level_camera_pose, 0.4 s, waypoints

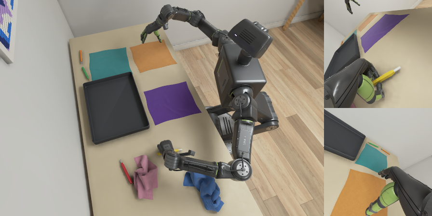R -64 882 1063, 0 100 0, -100 0 -3, 96, tips 15 -12 123, 21 106 124, 4 106 125, -13 107 122, -28 104 102. L 38 1057 362, 0 100 1, 25 1 -97, 7, tips 17 -27 107, 19 -55 109, 6 -44 74, -10 -40 67, -22 -39 60. Base. Camera 1835, 0 85 52, 100 0 0
R484721516500600500400500497096t500500500i500500500m500500500r500500500l500500500 L510764341500600501525501403007t500500500i500500500m500500500r500500500l500500500 B500500500

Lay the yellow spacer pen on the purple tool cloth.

L509760341500600501525501403000t501494498i501504497m500500496r500500496l501500497
